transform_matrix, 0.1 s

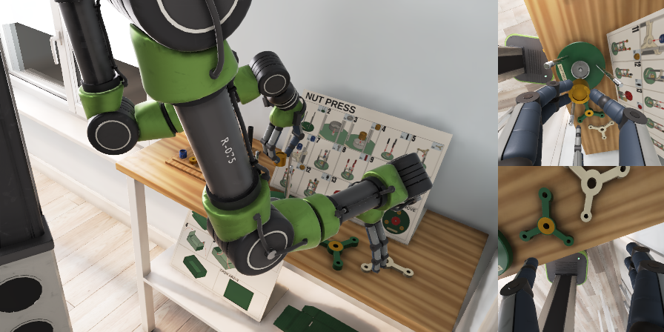R 531 -148 99, 0 0 -100, 13 -99 0, 126, tips 0 -75 146, 12 74 147, -12 74 147. L 505 115 198, -1 4 -100, 100 4 -1, 23, tips 0 20 145, 12 -20 146, -12 -20 146. Base. Camera -88 -629 770, 47 70 -55, 85 -52 7
right matrix: 0.992 0.127 -0.001 0.531 0.127 -0.992 0.003 -0.148 -0.001 -0.003 -1.000 0.099; gripper: 0.126; thumb: 0.000 -0.075 0.146; index: 0.012 0.074 0.147; middle: -0.012 0.074 0.147
left matrix: -0.044 0.999 -0.009 0.505 0.998 0.044 0.039 0.115 0.039 -0.007 -0.999 0.198; gripper: 0.023; thumb: 0.000 0.020 0.145; index: 0.012 -0.020 0.146; middle: -0.012 -0.020 0.146
base: 0.000 0.000 0.000

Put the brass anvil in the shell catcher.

right matrix: 0.992 0.127 0.000 0.531 0.127 -0.992 0.002 -0.148 0.000 -0.002 -1.000 0.099
left matrix: -0.044 0.999 -0.007 0.505 0.998 0.044 0.039 0.115 0.040 -0.005 -0.999 0.153; gripper: 0.009; thumb: 0.000 0.010 0.140; index: 0.012 -0.011 0.144; middle: -0.012 -0.012 0.143
